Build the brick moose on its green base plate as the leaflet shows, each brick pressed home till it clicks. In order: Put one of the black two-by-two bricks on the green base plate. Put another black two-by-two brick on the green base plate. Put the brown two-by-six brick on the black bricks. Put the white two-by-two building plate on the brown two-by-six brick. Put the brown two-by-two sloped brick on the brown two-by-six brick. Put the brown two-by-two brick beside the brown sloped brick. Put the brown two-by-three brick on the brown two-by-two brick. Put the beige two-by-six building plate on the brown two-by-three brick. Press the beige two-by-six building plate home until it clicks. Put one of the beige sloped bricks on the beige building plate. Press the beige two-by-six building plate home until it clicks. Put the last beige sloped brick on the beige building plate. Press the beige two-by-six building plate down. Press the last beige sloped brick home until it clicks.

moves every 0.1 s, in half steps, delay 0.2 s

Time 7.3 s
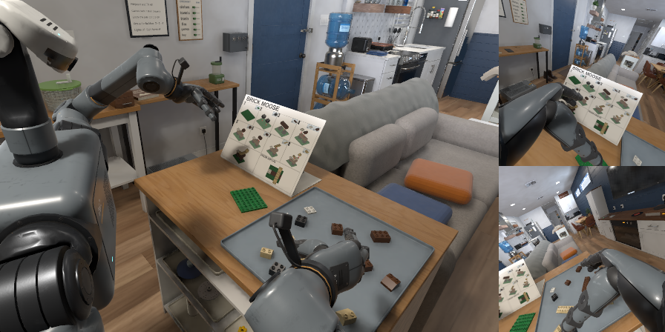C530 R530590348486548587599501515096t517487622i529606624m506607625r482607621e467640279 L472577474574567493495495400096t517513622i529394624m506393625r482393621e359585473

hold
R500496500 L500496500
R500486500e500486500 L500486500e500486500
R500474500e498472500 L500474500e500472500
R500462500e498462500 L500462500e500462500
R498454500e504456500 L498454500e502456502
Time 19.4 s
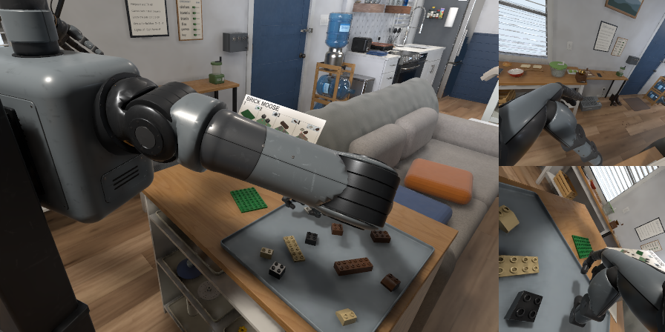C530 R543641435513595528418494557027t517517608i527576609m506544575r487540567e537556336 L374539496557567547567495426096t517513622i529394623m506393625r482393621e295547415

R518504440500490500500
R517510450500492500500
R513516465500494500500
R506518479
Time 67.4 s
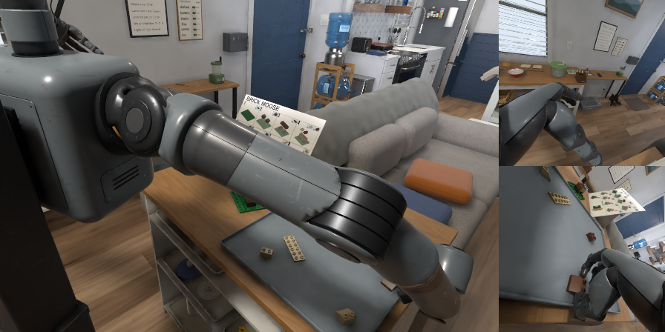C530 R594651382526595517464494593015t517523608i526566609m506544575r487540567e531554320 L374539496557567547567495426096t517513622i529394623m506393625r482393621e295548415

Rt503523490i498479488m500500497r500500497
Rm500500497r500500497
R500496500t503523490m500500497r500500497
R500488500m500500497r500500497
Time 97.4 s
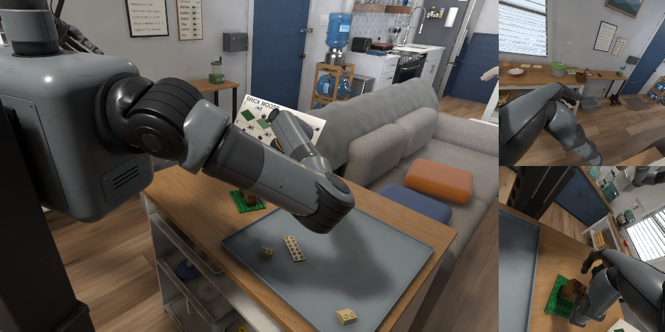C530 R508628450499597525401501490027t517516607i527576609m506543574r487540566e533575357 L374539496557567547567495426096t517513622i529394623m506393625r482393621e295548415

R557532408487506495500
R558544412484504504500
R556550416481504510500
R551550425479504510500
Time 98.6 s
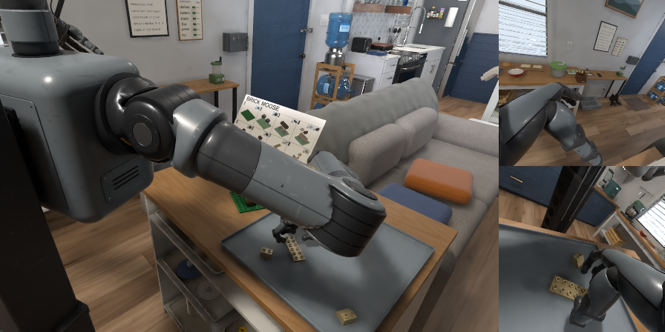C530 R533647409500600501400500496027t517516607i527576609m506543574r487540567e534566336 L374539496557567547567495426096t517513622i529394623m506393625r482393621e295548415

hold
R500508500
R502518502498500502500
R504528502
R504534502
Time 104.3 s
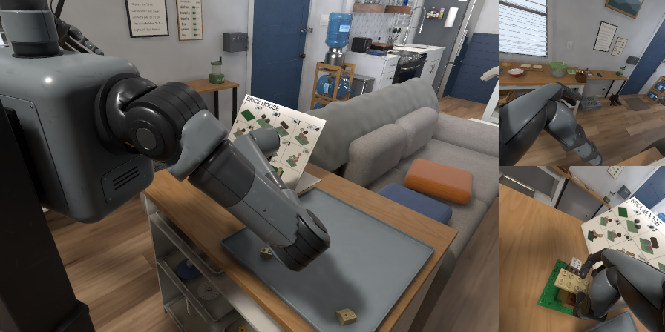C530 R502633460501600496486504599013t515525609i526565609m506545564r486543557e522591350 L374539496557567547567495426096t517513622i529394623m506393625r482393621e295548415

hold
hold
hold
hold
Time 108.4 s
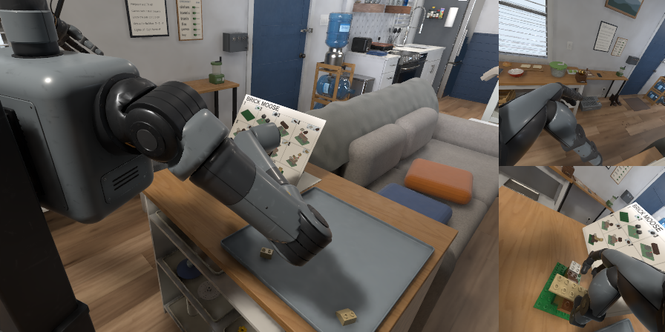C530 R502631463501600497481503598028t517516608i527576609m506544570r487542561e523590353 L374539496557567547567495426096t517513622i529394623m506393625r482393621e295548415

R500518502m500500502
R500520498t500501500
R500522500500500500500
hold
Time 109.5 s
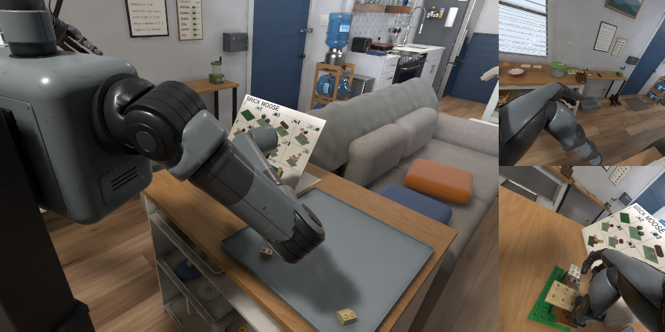C530 R501633467501600499481501598026t517517607i527576609m506544575r487540567e522592356 L374539495557567548567495426096t517513622i529394623m506393625r482393621e295548415

R500500502
R500490500t501499501
R501478494504498500500
R505468485506494499500t499500500
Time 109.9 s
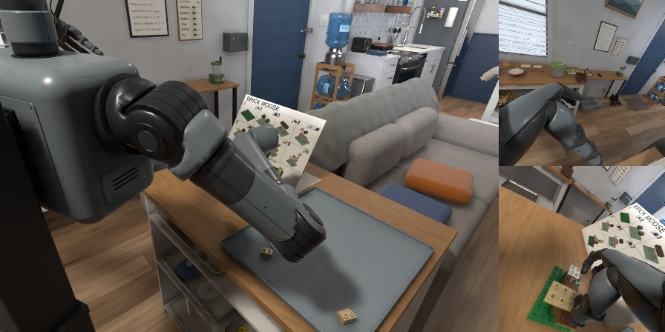C530 R501633467501600499481501598027t518516608i527576609m506544575r487540567e522592356 L374539496557567547567495426096t517513622i529394623m506393625r482393621e295548415

R513472465512484495500
R522480442517472490500
R532490416521460486500
R536500398520452482500
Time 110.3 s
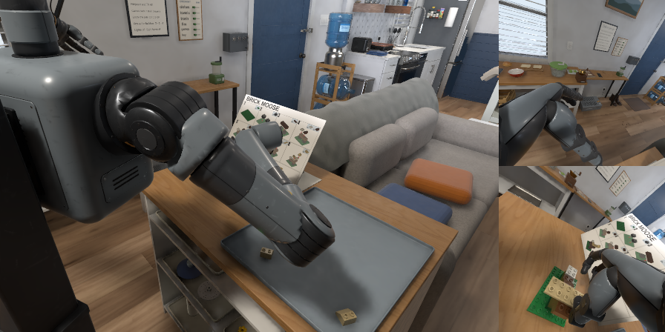C530 R503627462503600506473495596027t518516608i527576609m506544575r487540567e524589351 L374539496557567547567495426096t517513622i529394623m506393625r482393621e295548415

R535512390516450482500
R529522387509452485500
R523536387501456488500e510380441
R517546388499460490500e495410452
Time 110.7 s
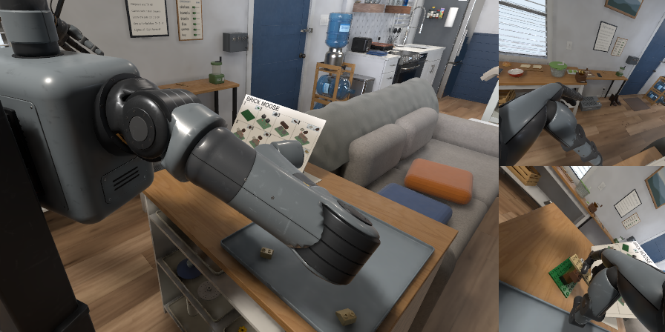C530 R511628437511597523437488577027t518516608i527576609m506544575r487540567e530562323 L374539496557567547567495426096t517513622i529394623m506393625r482393621e295548415

R513548390499464492500e484444457
R512546396499466494500e473478452
R510542415501472494500e470504459
R506538439502480496500e475514468
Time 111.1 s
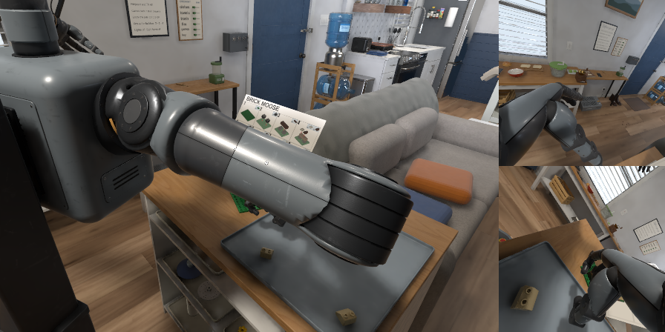C530 R514638414510596527418493557027t518516608i527576609m506544575r487540567e527549313 L374539496557567547567495426096t517513622i529394623m506393625r482393621e295548415

R503530466500490498500e487514487
R503522486500496500500e496510498
Re500504502
hold
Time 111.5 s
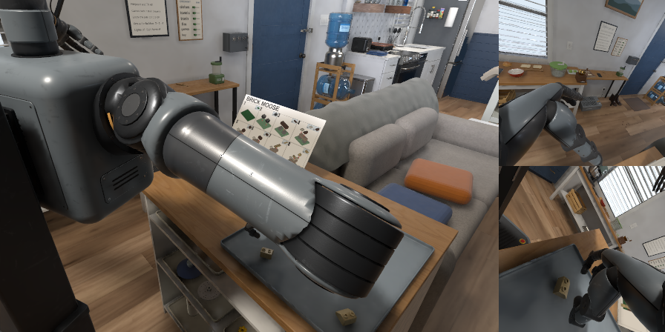C530 R515644405510595530413494549027t518516608i527576609m506544575r487540567e523551308 L374539496557567547567495426096t517513622i529394623m506393625r482393621e295548415

hold
hold
hold
hold
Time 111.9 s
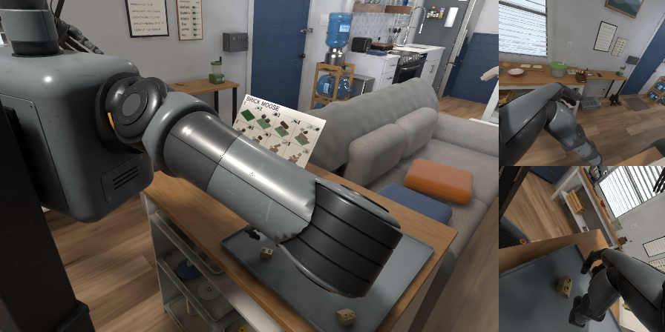C530 R515645405509595530413493548027t518516608i527576609m506544575r487540567e523552308 L374539496557567547567495426096t517513622i529394623m506393625r482393621e295548415

R502508502
R502516502
R502522500
R500526500
R500526500
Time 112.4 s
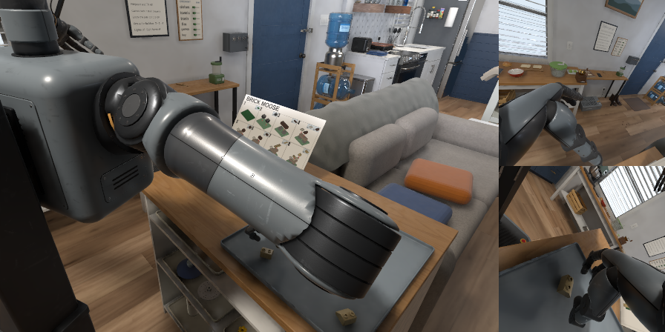C530 R515646406509595530413493548027t518516608i527576609m506544575r487540567e524553309 L374539496557567547567495426096t517513622i529394623m506393625r482393621e295548415

R500524500t500503499i500498500
R500520500t500506499i500495500
R500516500t500505500
Rt500504500i500495500
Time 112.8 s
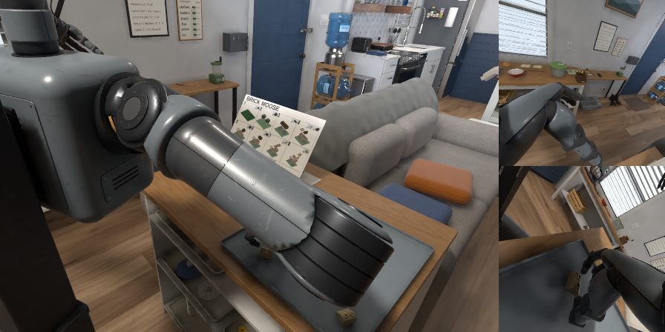C530 R516652406509595530413493548027t518516608i527575609m506544575r487540567e523557310 L374539496557567547567495426096t517513622i529394623m506393625r482393621e295548415

Ri500495500
Rt500502500i500495500
Rt500502500i500495500
Rt500499500i500499500
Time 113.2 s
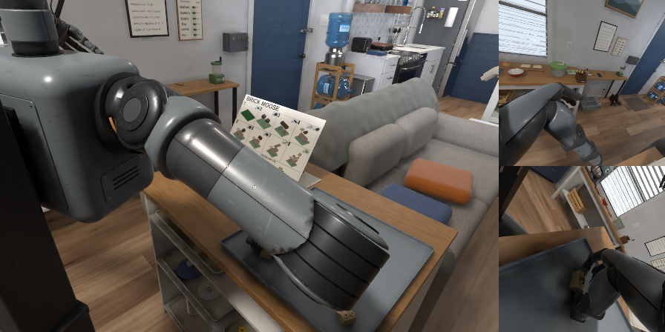C530 R515654406509595530413493548017t518522607i526568609m506544575r487540567e523559310 L374539496557567547567495426096t517513622i529394623m506393625r482393621e295548415

Rt500501499i500498499m500500499r500500499
Rt500504499i500496498m500500497r500500497
Rt501506498i500495497
Ri500495498m500500497r500500497
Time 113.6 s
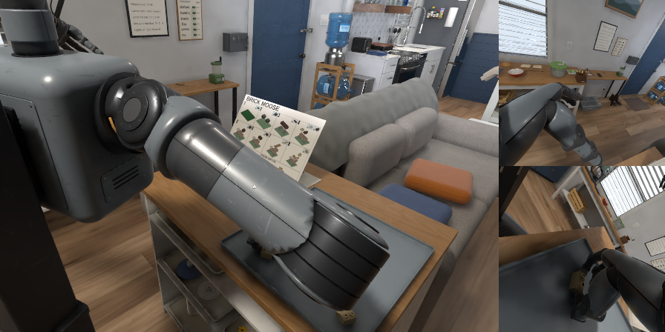C530 R515654406509595530413493548017t517522607i526567609m506544574r487540566e523559310 L374539496557567547567495426096t517513622i529394623m506393625r482393621e295548415

Rt501507499i500493498m500500497r500500497
Rt500506499m500500497r500500497
R500494500m500500497r500500497
R500488500m500500497r500500497
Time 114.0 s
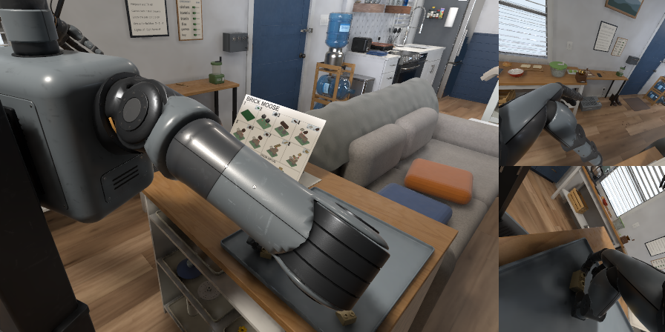C530 R515654406509595530413493548015t517524608i526567609m506544570r487540562e523559310 L374539496557567547567495426096t517513622i529394623m506393625r482393621e295548415

R498478500
R498468502500502502500m500500497r500501497
R495460515500508502500
R491456533498514502500
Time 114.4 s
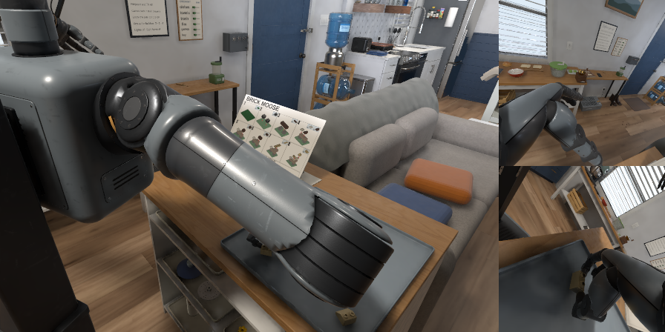C530 R515650406509595530413493548014t517524608i526567609m506544567r487540559e523557310 L374539496557567547567495426096t517513622i529394623m506393625r482393621e295548415

R486454558496522502500t502505498m500501498r500501499e531464531
R480454578498532502500e532480541
R473452593500538504500e513530527
R468452600501542506500e485598516
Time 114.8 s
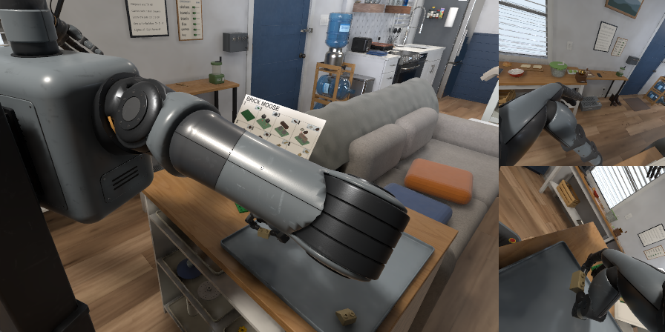C530 R513640417512596526423493563015t517525608i526567609m506545564r487542557e528550315 L374539496557567547567495426096t517513622i529394623m506393625r482393621e295548415

R464454604503546506500e464646524
R462456606505550506500e450660547
R456462601502552502500e439654572
R449474593500554496500
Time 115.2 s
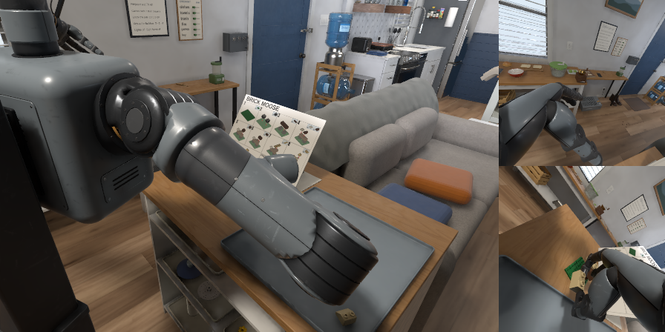C530 R506631436515596522444490582015t518525608i526567609m506545564r487542557e525568318 L374539496557567547567495426096t517513622i529394623m506393625r482393621e295548415

R449488575499548492500
R455498555499540490500
R469506531501526492500
R483510514502512496500
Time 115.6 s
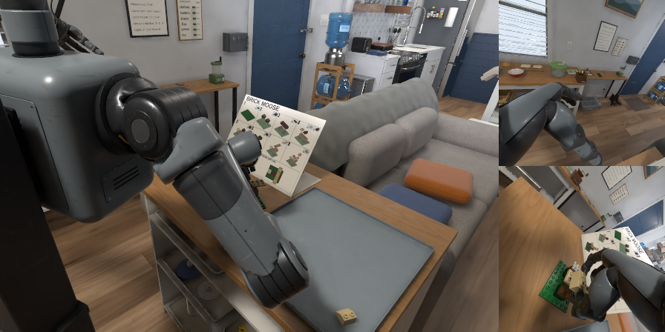C530 R495627455526596513480492598015t518525608i526567609m506545564r487542557e509600340 L374539496557567547567495426096t517513622i529394623m506393625r482393621e295548415

R492508503500504498500
hold
R500502500
hold
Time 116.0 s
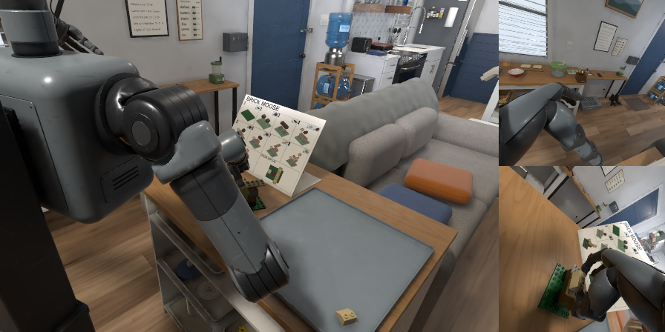C530 R493628457529595512485492599015t518525608i526567609m506545564r487542557e506603343 L374539496557567547567495426096t517513622i529394623m506393625r482393621e295548415

hold
R500500500
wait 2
R498508500502502498500
R498516500502504496500
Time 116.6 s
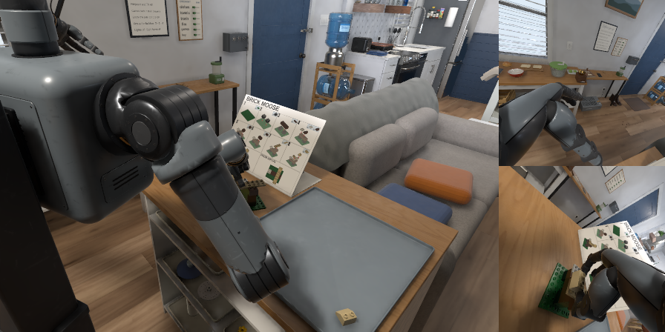C530 R493628457529595512485492599015t518525608i526567609m506545564r487542557e506603343 L374539496557567547567495426096t517513622i529394623m506393625r482393621e295548415

R498516500
R500512500
R502508498
hold
